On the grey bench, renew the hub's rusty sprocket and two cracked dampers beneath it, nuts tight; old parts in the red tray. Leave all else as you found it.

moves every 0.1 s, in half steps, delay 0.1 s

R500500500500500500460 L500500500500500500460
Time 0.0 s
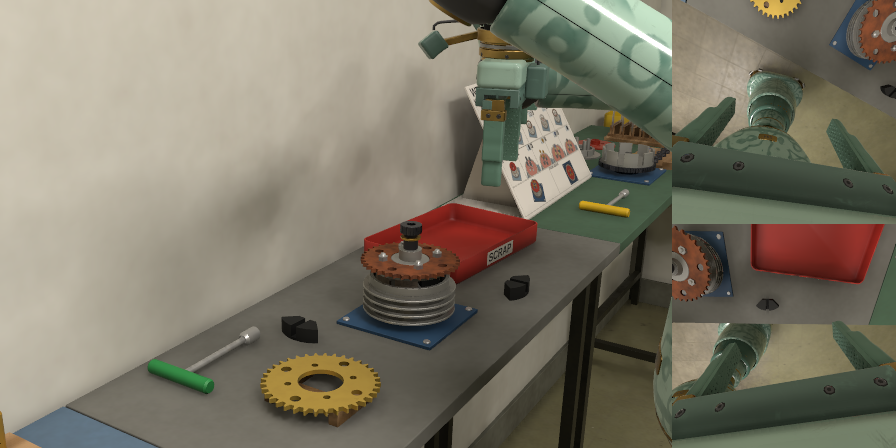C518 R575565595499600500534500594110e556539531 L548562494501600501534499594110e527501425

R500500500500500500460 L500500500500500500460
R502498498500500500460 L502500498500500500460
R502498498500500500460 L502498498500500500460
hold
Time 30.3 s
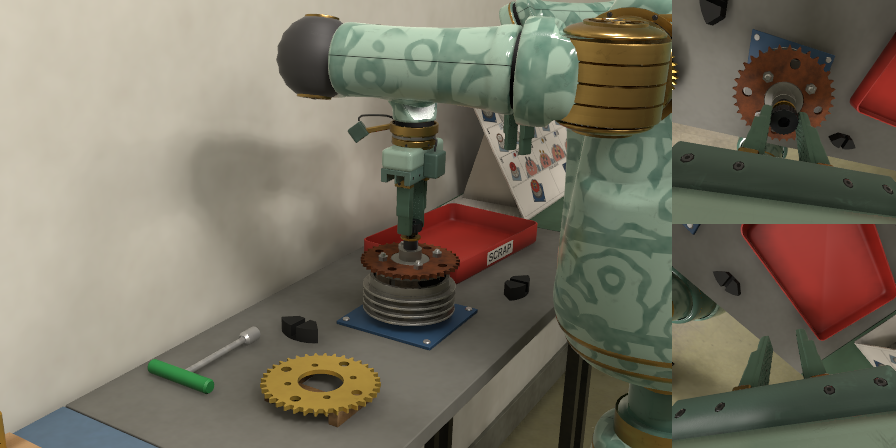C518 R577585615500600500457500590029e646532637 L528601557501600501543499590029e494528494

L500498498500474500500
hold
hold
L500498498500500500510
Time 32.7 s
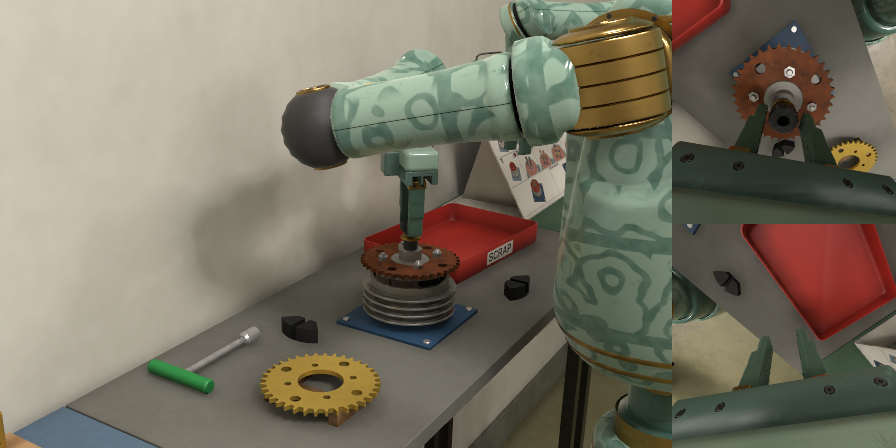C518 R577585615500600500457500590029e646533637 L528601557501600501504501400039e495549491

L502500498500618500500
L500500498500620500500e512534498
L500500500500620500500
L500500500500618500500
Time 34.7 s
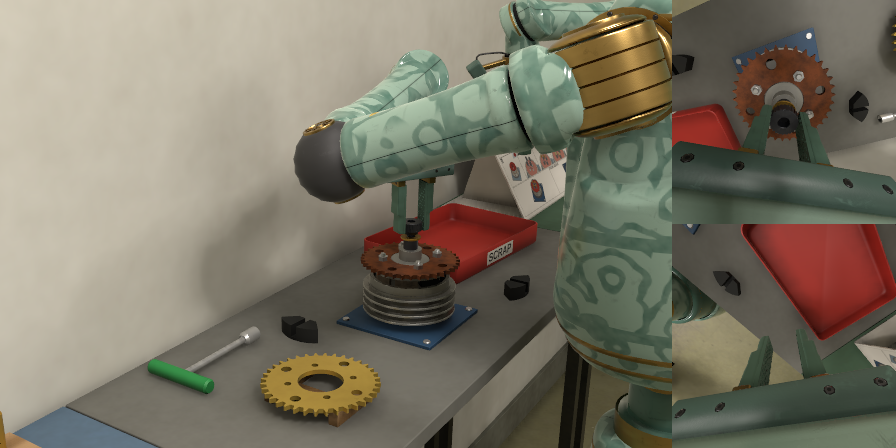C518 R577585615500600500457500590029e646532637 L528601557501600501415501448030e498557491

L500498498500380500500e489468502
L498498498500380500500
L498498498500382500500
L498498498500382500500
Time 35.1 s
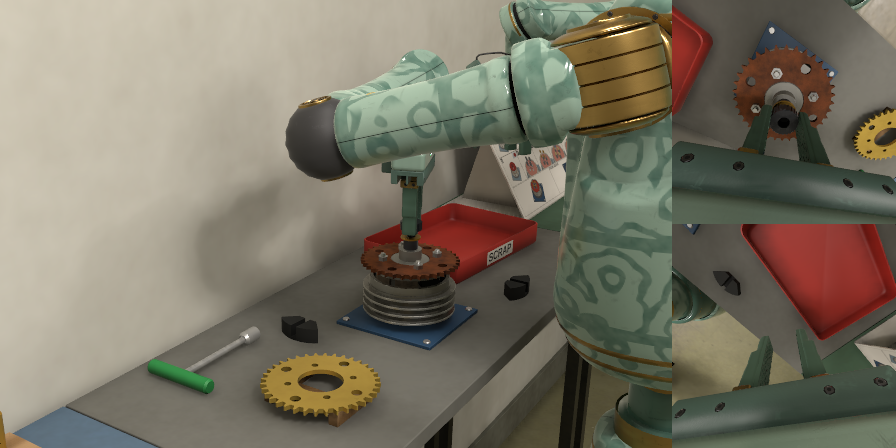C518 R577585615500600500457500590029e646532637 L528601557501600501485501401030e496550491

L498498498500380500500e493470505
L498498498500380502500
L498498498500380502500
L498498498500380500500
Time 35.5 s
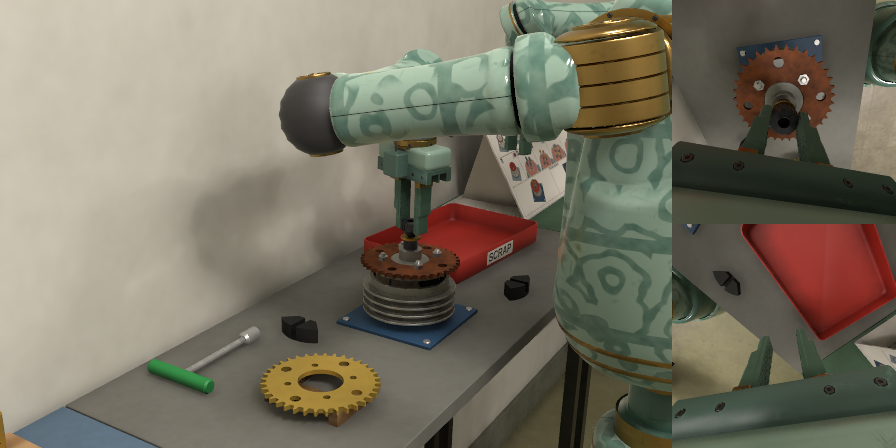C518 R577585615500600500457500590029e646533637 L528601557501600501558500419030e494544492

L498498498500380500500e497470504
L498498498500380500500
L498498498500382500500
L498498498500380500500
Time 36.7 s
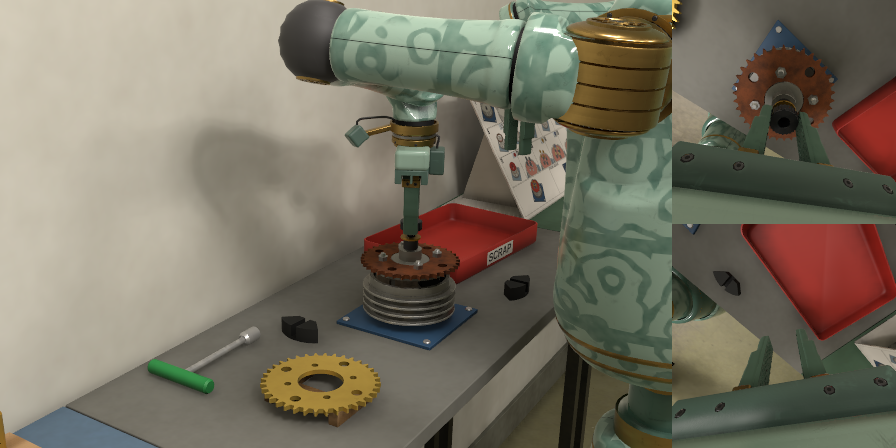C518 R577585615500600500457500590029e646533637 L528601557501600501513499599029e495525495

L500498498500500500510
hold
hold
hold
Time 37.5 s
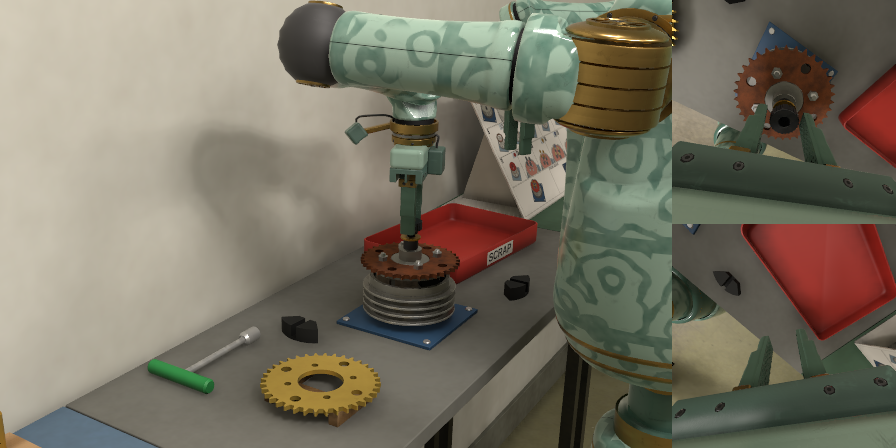C518 R577585615500600500457500590029e646533637 L528600557501600501535499594039e494526495

L502500500500620500500
L500500500500618500500
L500500498500618502500
L500500498500620502500e501538494
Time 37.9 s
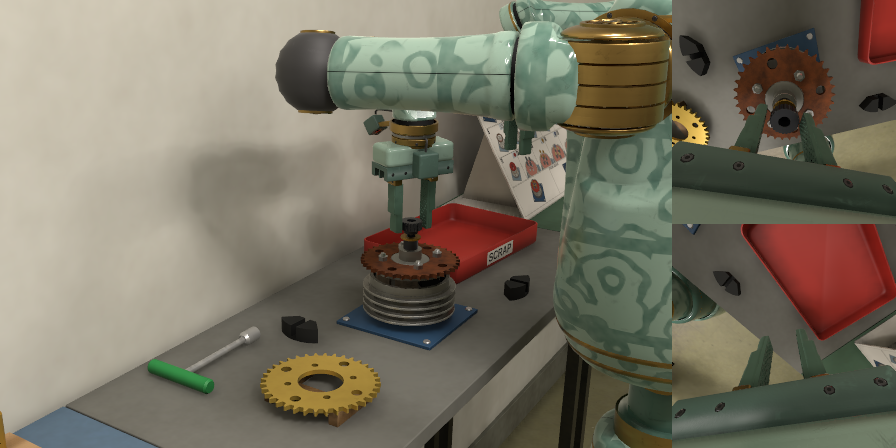C518 R577585615500600500457500590029e646533637 L528600557501600501594499533039e494533493

L502500500500620500500
L500500500498620500500
L500500500500620500500
L502500498500620500500
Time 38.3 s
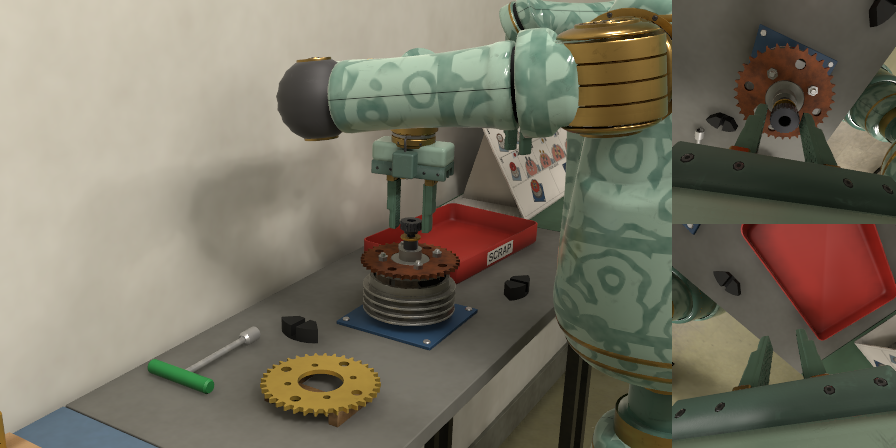C518 R577585615500600500457500590029e646533637 L528600557501600501586500448039e494540492

L502500498500618500500e507534497
L502500500500620500500
L500500500500620500500
L500500500500620502500
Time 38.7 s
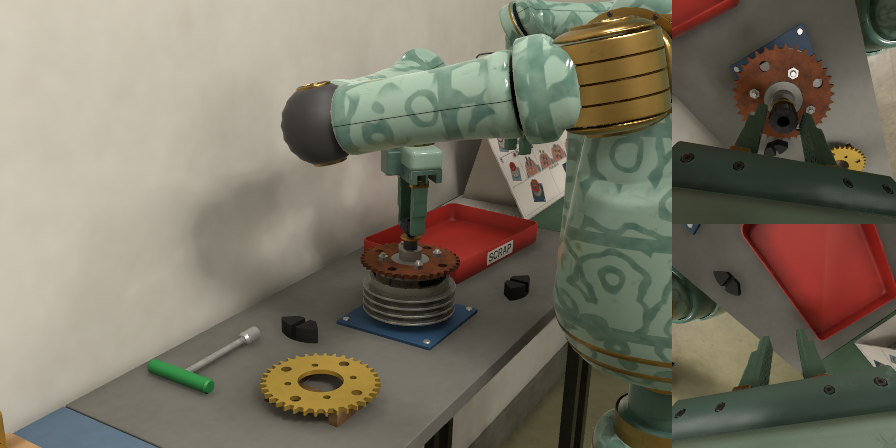C518 R577585615500600500457500590029e646532637 L528600557501600501515501401039e495547491

L500500498500620500500e510536500
L502500498500620500500
L500500498500618500500
L500498500500618500500e514532500
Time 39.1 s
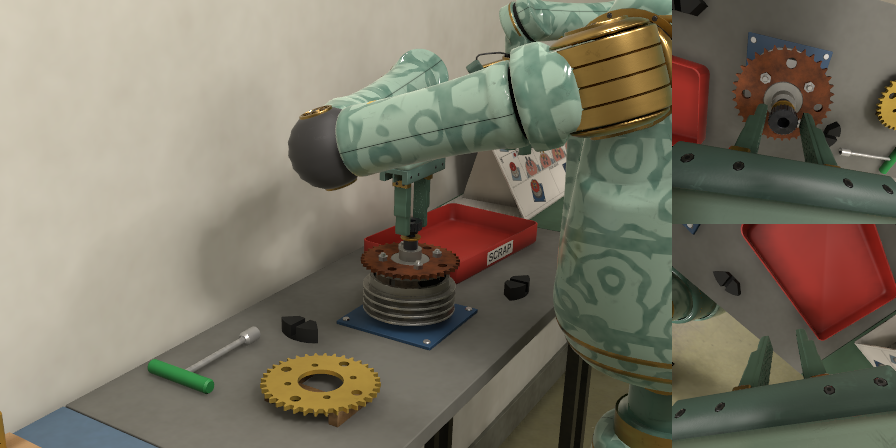C518 R577585615500600500457500590029e646533637 L528600557501600501434501425039e497554491

L500500500500620500500
L502500500500620500500
L502500500500620500500
L502500500500620500500e520536501
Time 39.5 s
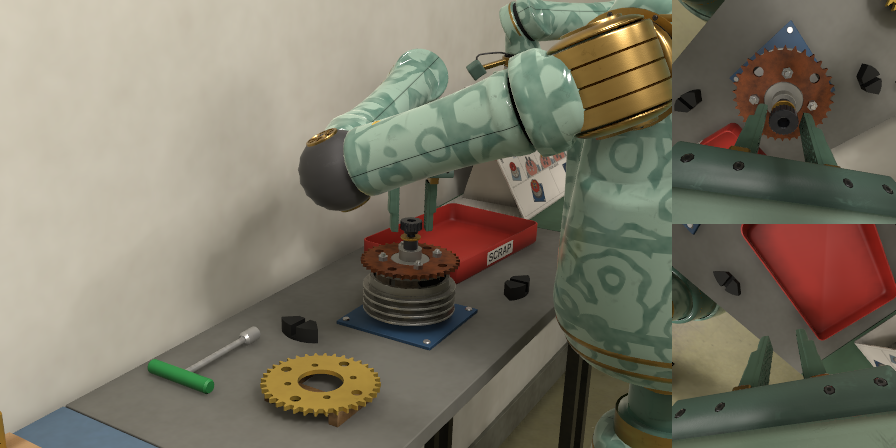C518 R577585615500600500457500590029e646532637 L528600557501600501400501503039e500561491

L500500498500610500484
L500500498500570500500
L502500498500528500500
hold
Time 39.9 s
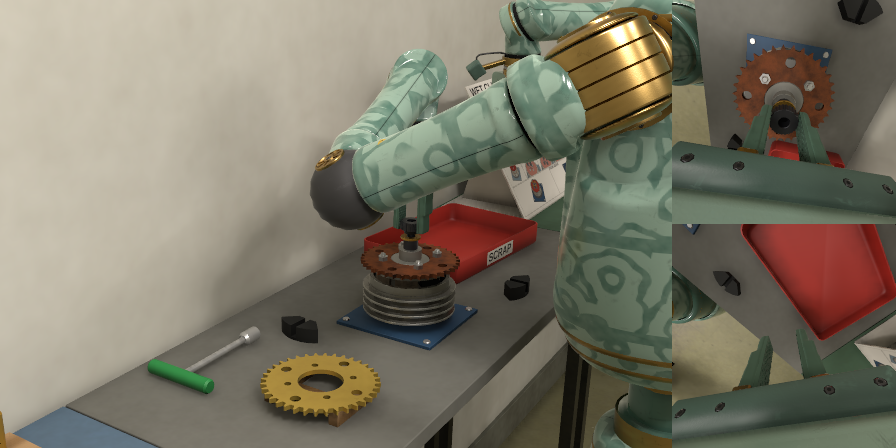C518 R577585615500600500457500590029e646532637 L528600557501600501422500562030e503566491

L502500498500492500500
L502498498500450500500
L502498498500406500500e486476500
L500498498500384500500
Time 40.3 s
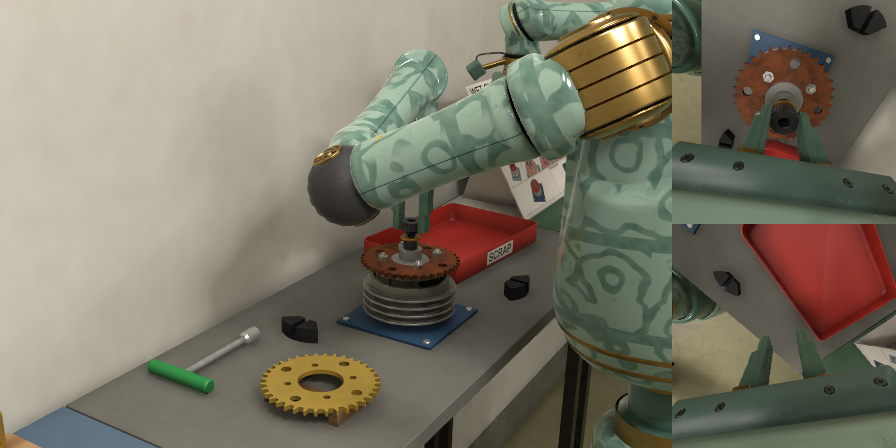C518 R577585615500600500457500590029e646532637 L528600557501600501410500543030e503565491

L500498498500378500500
L500498498500378500500e484466499
L500498498500380500500
L500498498500380502500
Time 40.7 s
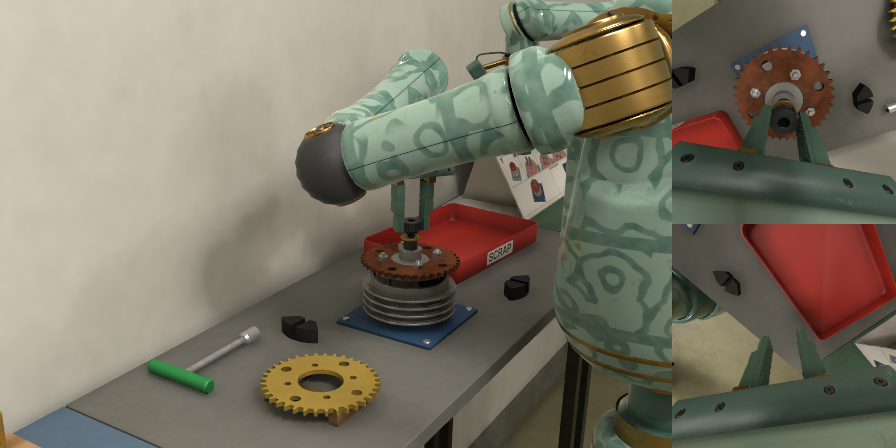C518 R577585615500600500457500590029e646532637 L528600557501600501405501468030e499559491

L500498498500378502500e488468502
L500498498500380500500
L500498498500380500500
L498498498500380500500
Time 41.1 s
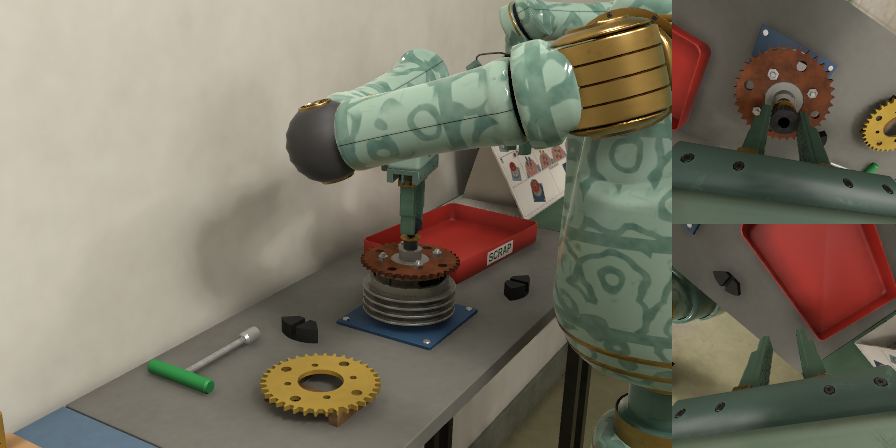C518 R577585615500600500457500590029e646533637 L528600557501600501474501403030e496552491

L498498498500380500500e491468503
L498498498500380500500
L498498498500380500500
L498498498500380502500e497468506
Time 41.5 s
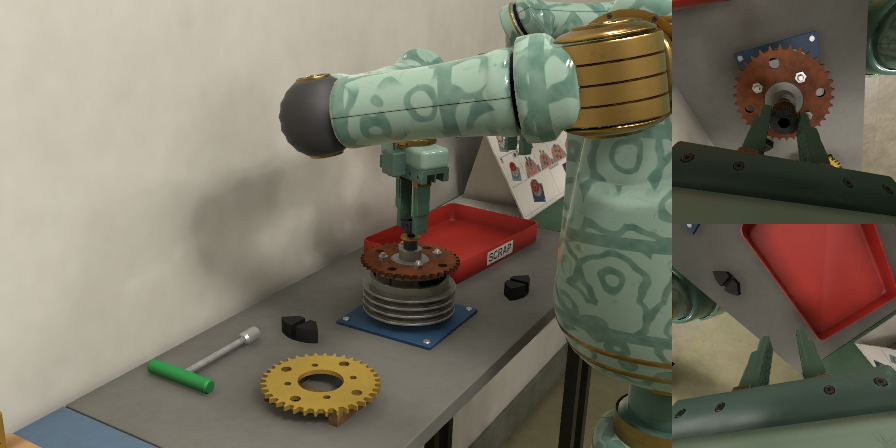C518 R577585615500600500457500590029e646533637 L528600557501600501558500418030e495545492

L498498498500380502500
L498498498500380500500
L498498498500380500500
L498498498500380500500
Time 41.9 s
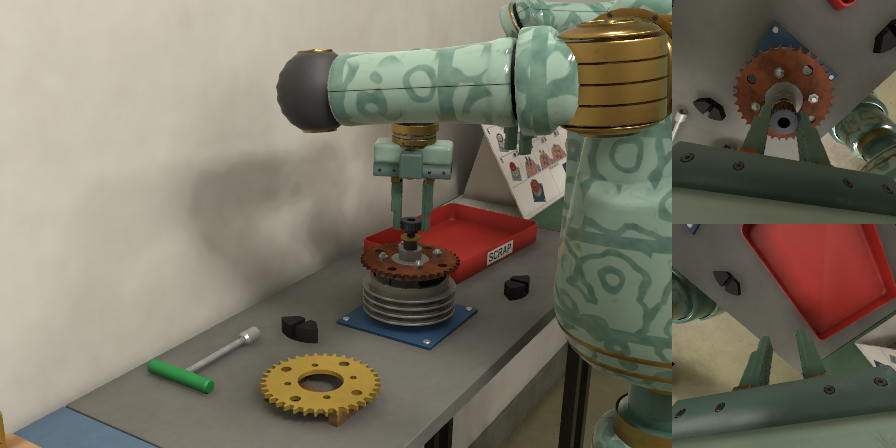C518 R577585615500600500457500590029e646533637 L528600557501600501600499493030e494538493

L498498498500382500500e499468504
L500498498500382500500
L500496498500380500500
L500494498500380500500
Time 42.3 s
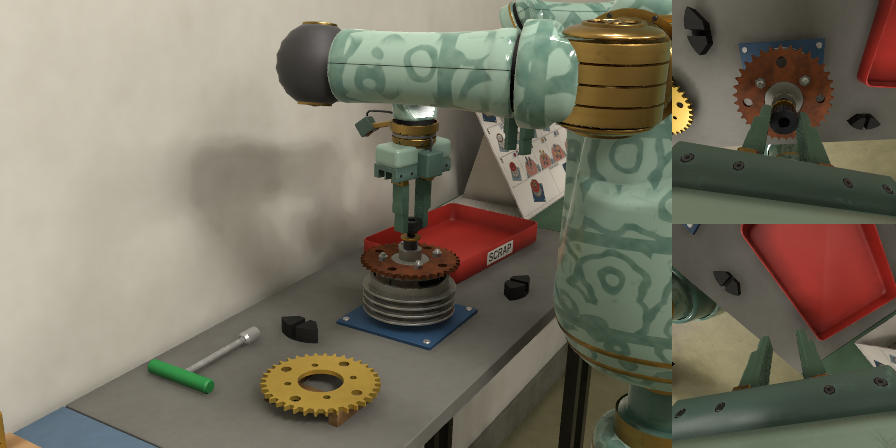C518 R577585615500600500457500590029e646533637 L528600557501600501570499572030e494531494

L500490498500388500500e503466505
L500492498500430500500
L500496498500474500500
hold
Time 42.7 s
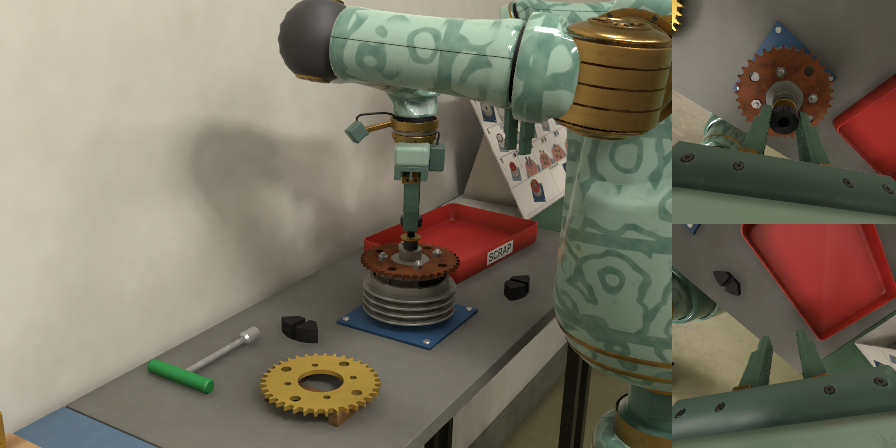C518 R577585615500600500457500590029e646533637 L528599557501600501514499599030e495524495

hold
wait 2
L500478500
L500458500
L500448500
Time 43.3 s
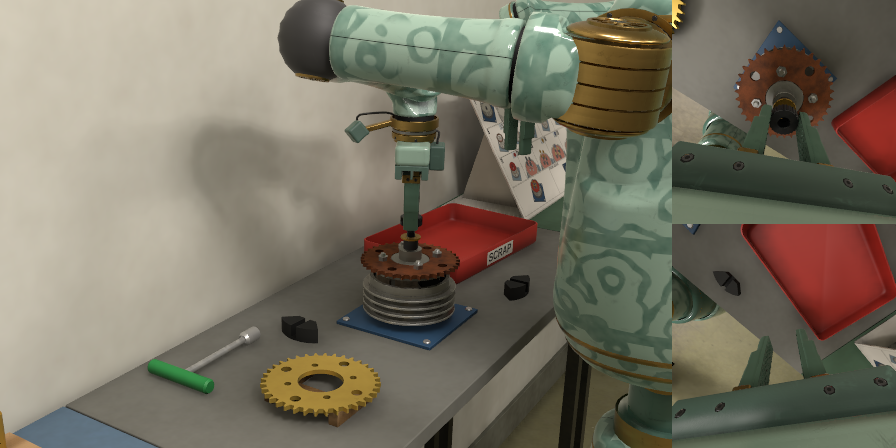C518 R577585615500600500457500590029e646533637 L528598557501600501513499599030e495523495

L503456492500506500500
L504484466500544500500
L505516436500586500500
L506548418498608500500e471566440
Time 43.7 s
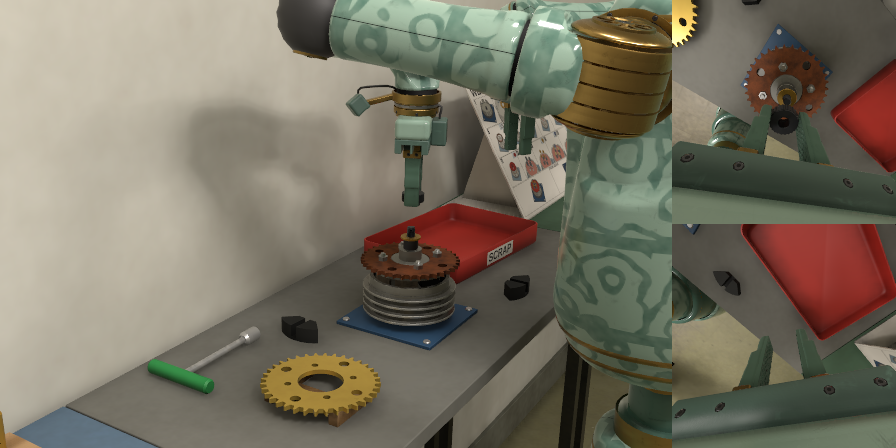C518 R577585615500600500457500590029e646533637 L529590554501600501525499597030e494518491

R500498498 L508566414498610500500
L508576416498610502500
L507578420500610502500
L507582420498612500500
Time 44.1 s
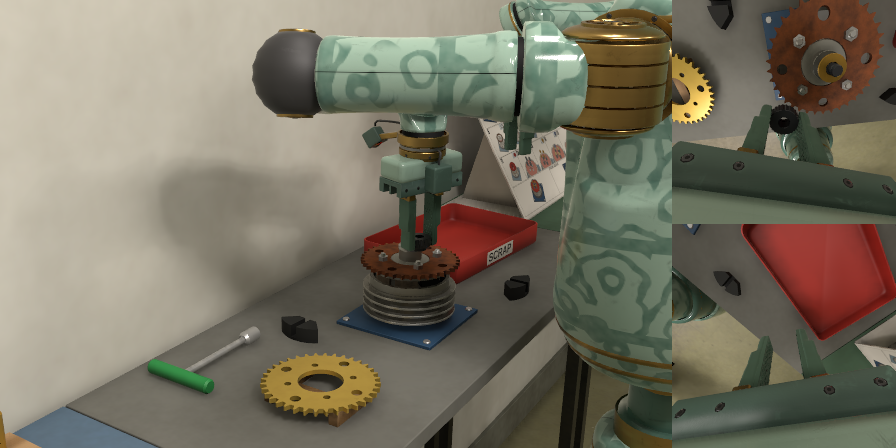C518 R577585615500600500457500590029e646533637 L530601539501600501581499558030e488533478

L507582424498612500500
L506578438500612500500
L506574454500604500500
L504564474500566500500
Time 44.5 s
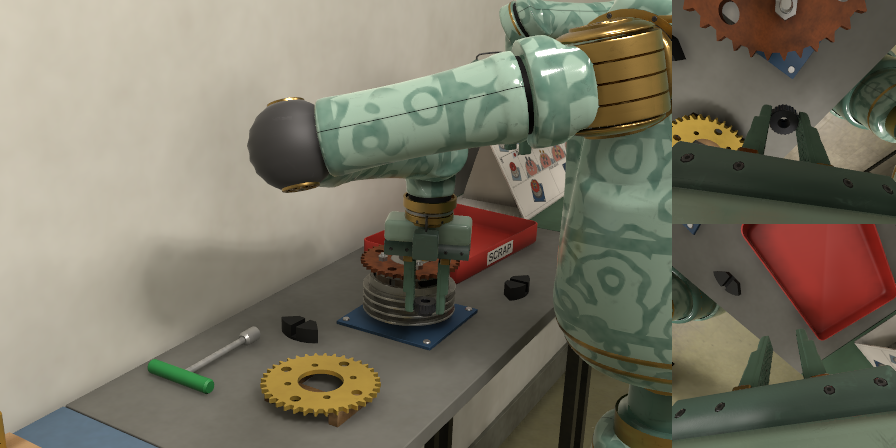C518 R577585615500600500457500590029e646533637 L531620522501600501595500470030e489549464

L502554490
L500544498500504502500
L500534500
L500522500500500500500
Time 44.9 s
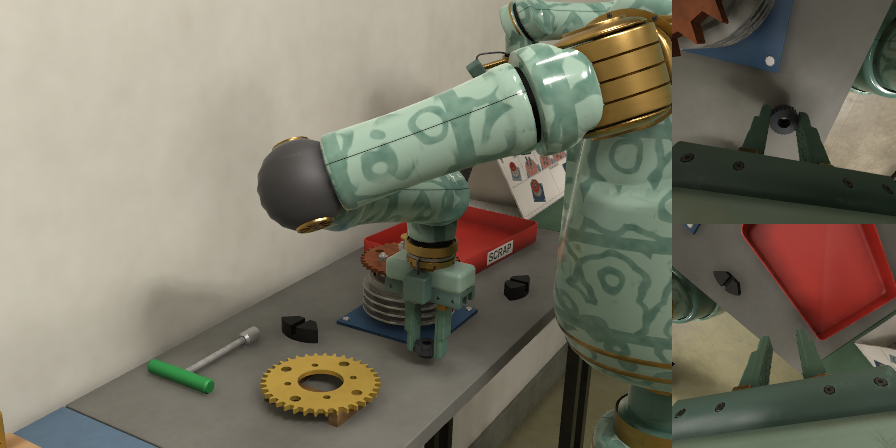C518 R577585615500600500457500590029e646533637 L531632518500600501583500444030e491557461

L500514500
hold
hold
hold
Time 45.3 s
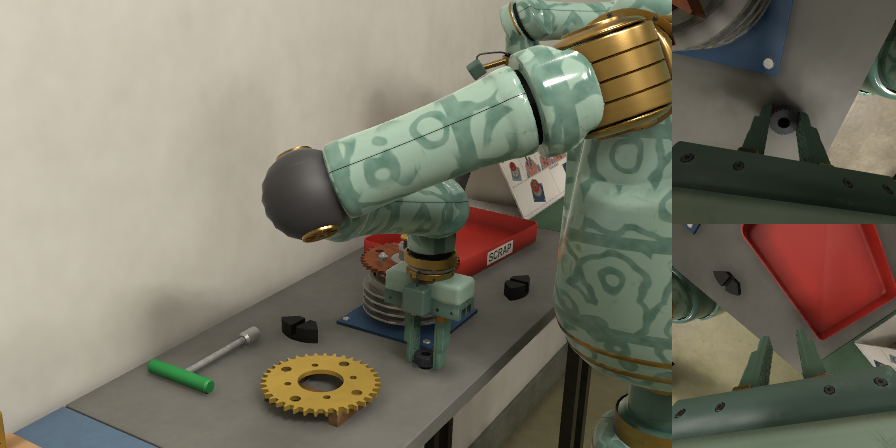C518 R577585615500600500457500590029e646533637 L531635518500600501583500444030e492559461

L500500500
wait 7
L500500500500500500513
hold
hold
hold
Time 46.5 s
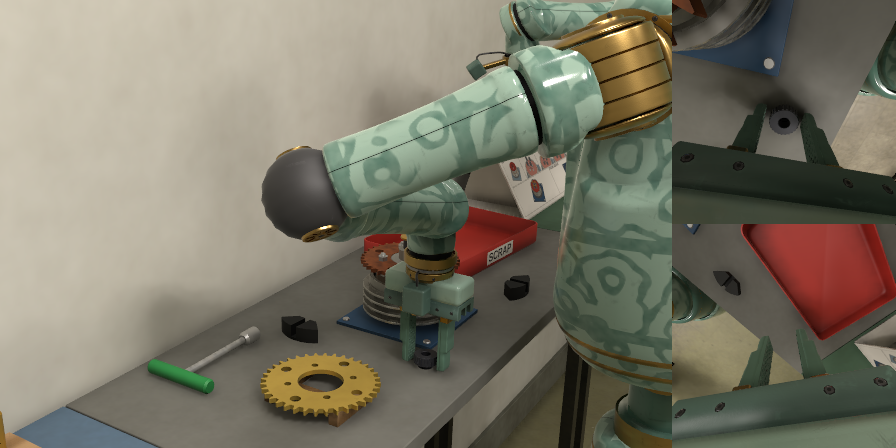C518 R577585615500600500457500590029e646533637 L531636518500600501583500444043e492559461

L502492498
L502470498
L499444504500500500503
L498426524
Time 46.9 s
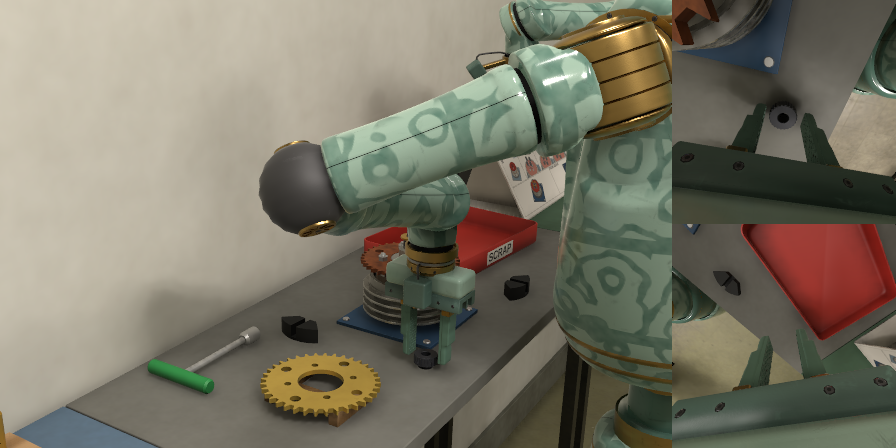C518 R577585615500600500457500590029e646533637 L531633518500600501583500444043e491557461

L497418544
L496416560
L494416572
L495418578
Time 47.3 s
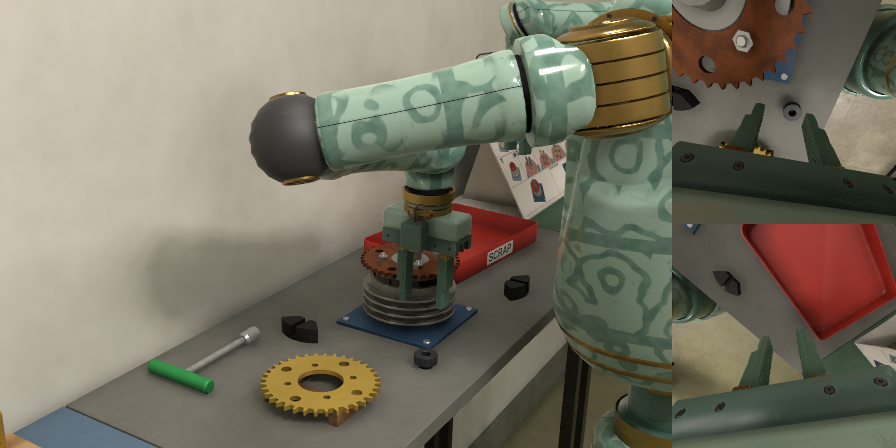C518 R577585615500600500457500590029e646533637 L530614528500600501583500444046e488546468

L495420580
L494422582
L494430582
L495448578
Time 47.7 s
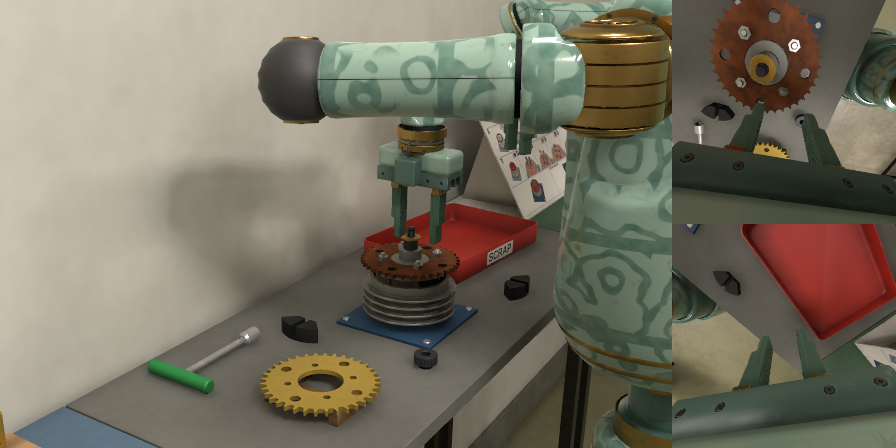C518 R577585615500600500457500590029e646533637 L529599543500600500583500444046e490534483

L497470566
L498500538
L498520512
L498524498
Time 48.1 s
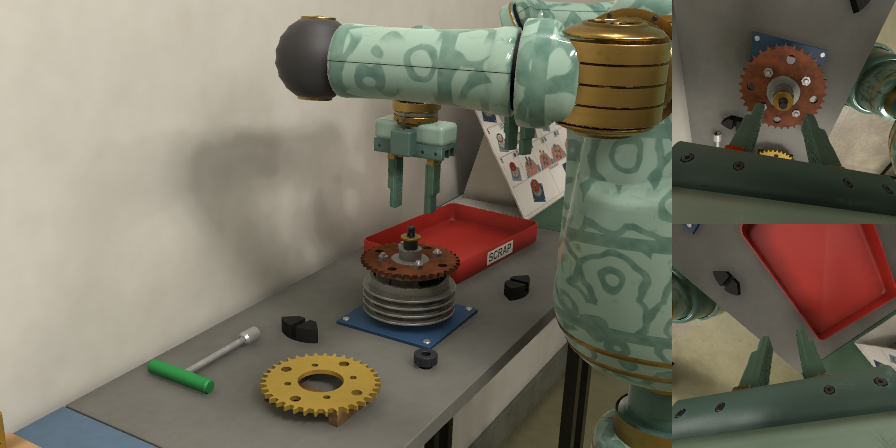C518 R577585615500600500457500590029e646533637 L529594557501600500582499443046e494529493

L500516498
hold
L500502500
hold
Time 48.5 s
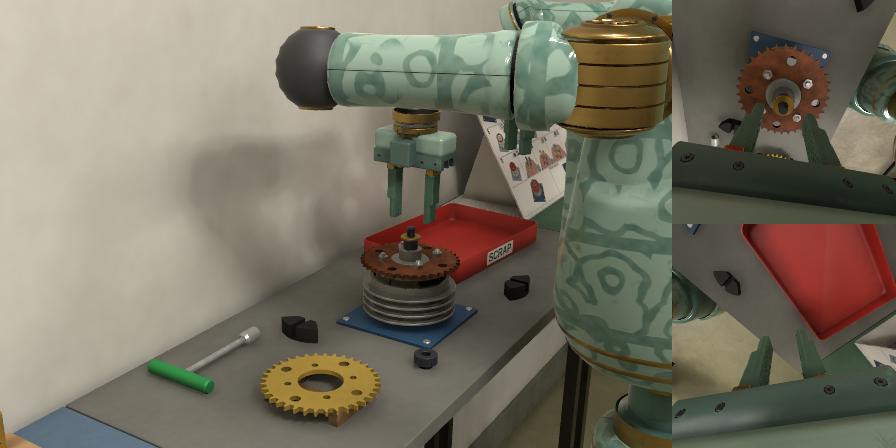C518 R577585615500600500457500590029e646533637 L529596557500600500583500444046e494532493

hold
hold
hold
L500506498502500500500
L500516498
